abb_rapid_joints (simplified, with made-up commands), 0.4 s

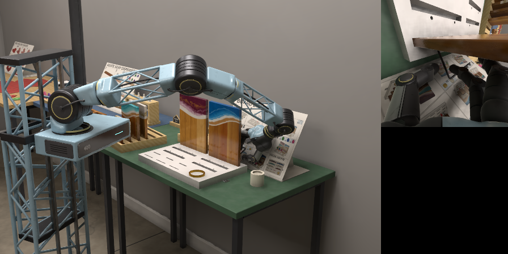R joints -11 71 40 66 2 80 -118, 591 502 75, -71 24 -66, -58 32 75, 23, tips 0 -25 175, 30 87 178, 0 22 178, -30 86 178. Torso joints 526. Base. Camera 1344 -1417 812, -45 84 -29, 88 47 0
MoveAbsJ [-11.2,70.9,39.5,66.1,1.8,80.2,-117.9], v10, fine, tool0;
g_MoveTo 23.0;
Set_thumb [0.0,-24.6,175.5];
Set_index [30.3,86.8,178.3];
Set_middle [0.0,21.7,178.2];
Set_ring [-30.3,86.4,178.3];
Set_torso [526.3];
Set_base [0.0,0.0,0.0];

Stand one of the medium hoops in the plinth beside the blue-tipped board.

MoveAbsJ [-11.1,71.0,39.5,66.5,1.8,79.7,-118.0], v10, fine, tool0;
g_MoveTo 22.8;
Set_thumb [0.0,-24.3,175.5];
Set_index [30.3,86.5,178.4];
Set_middle [0.0,22.1,178.3];
Set_ring [-30.3,85.7,178.2];
Set_base [0.1,0.0,0.0];
